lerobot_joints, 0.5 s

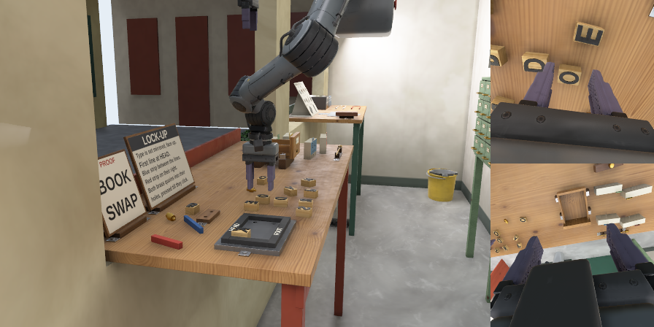R joints -30 139 41 111 -73 38 147, 446 -294 550, 0 0 -100, 0 -100 0, 94. L joints 5 55 -48 111 -63 -47 27, 250 281 60, 0 0 -100, 100 0 0, 50. Torso joints 731. Base. Camera -73 1505 395, 28 -94 -21, -96 -29 -1
{"right_j1.pos": -29.8, "right_j2.pos": 139.2, "right_j3.pos": 41.5, "right_j4.pos": 110.8, "right_j5.pos": -73.1, "right_j6.pos": 37.9, "right_j7.pos": 146.7, "right_grip.pos": 100, "left_j1.pos": 5.3, "left_j2.pos": 54.7, "left_j3.pos": -48.3, "left_j4.pos": 110.6, "left_j5.pos": -63.3, "left_j6.pos": -47.0, "left_j7.pos": 26.6, "left_grip.pos": 53, "t1.pos": 730.5, "forward.pos": 0.0, "left.pos": 0.0, "turn_left.pos": 0.0}

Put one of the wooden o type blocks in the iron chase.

{"right_j1.pos": -29.8, "right_j2.pos": 139.1, "right_j3.pos": 41.5, "right_j4.pos": 110.8, "right_j5.pos": -73.1, "right_j6.pos": 37.9, "right_j7.pos": 146.6, "right_grip.pos": 100, "left_j1.pos": 6.4, "left_j2.pos": 51.2, "left_j3.pos": -49.3, "left_j4.pos": 110.6, "left_j5.pos": -66.0, "left_j6.pos": -49.8, "left_j7.pos": 29.6, "left_grip.pos": 53, "t1.pos": 730.5, "forward.pos": 0.1, "left.pos": 0.0, "turn_left.pos": 0.0}
